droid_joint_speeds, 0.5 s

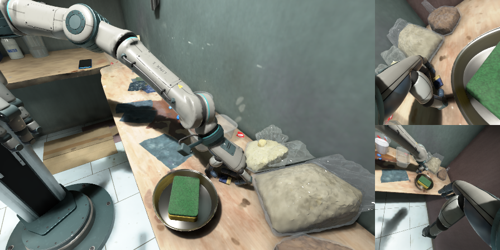R joints 166 3 32 114 -27 -24 36, 492 22 260, 0 0 -100, 91 42 0, 93, tips 15 -10 122, 21 103 119, 4 105 123, -13 105 119, -28 101 98. L joints 92 19 31 35 -40 -31 26, 761 307 -2, -1 0 -100, -99 -16 1, 25, tips 16 -17 106, 16 -79 105, 6 -36 87, -9 -32 78, -18 -32 70. Torso joints 710. Camera 823 6 422, -42 66 -62, 84 54 2

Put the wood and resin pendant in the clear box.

[0.00, 0.00, 0.00, 0.00, 0.00, 0.00, 0.00, 0.00, 0.000, 0.000, 0.000, 0.000, 0.000, 0.000, 0.000, 0.000, 0.000, 0.000, 0.000, 0.000, 0.000, 0.000, 0.000, 0.01, 0.00, -0.01, 0.01, 0.00, 0.00, 0.01, 0.84, 0.001, -0.014, -0.005, 0.002, 0.017, 0.000, 0.000, 0.000, 0.000, 0.000, 0.000, 0.000, 0.000, 0.000, 0.000, 0.000]
